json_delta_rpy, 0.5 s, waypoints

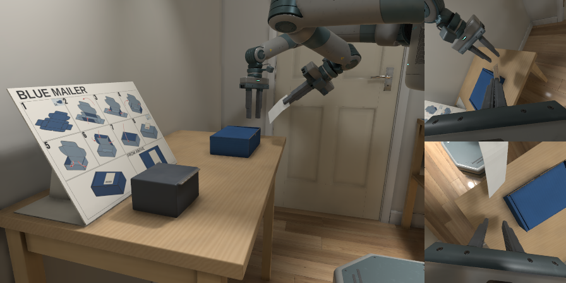R 654 -217 866, -2 12 -99, 66 75 8, 40. L 508 -130 940, 75 -19 -63, -62 -52 -59, 0. Base. Camera 441 1036 1055, 30 -92 -24, -95 -31 0

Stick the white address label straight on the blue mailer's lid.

{"right": {"position": {"x": 28.6, "y": -12.6, "z": 42.1}, "rotation": {"roll": 5.9, "pitch": 6.1, "yaw": -20.8}, "grip": 0.32}, "left": {"position": {"x": 48.4, "y": 24.3, "z": 29.7}, "rotation": {"roll": -31.2, "pitch": 17.1, "yaw": 29.0}}, "base": {"forward": 0.1, "left": -0.2, "turn_left": 0.0}}
